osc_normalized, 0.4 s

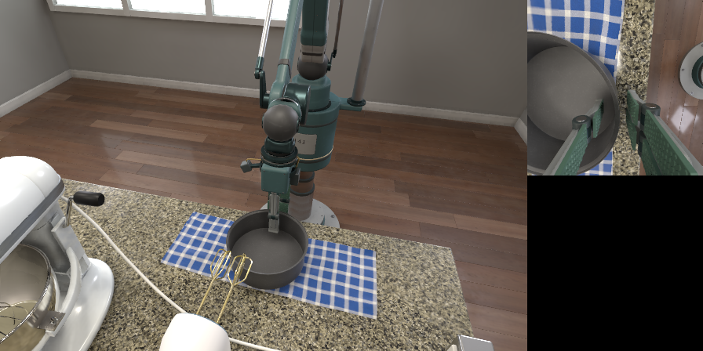R 839 7 48, 6 0 -100, -100 0 -6, 40. Camera 1460 120 723, -75 -18 -63, -24 97 0

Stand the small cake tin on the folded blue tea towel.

[-0.037, 0.006, 0.384, 0.000, 0.004, 0.000, 0.46]
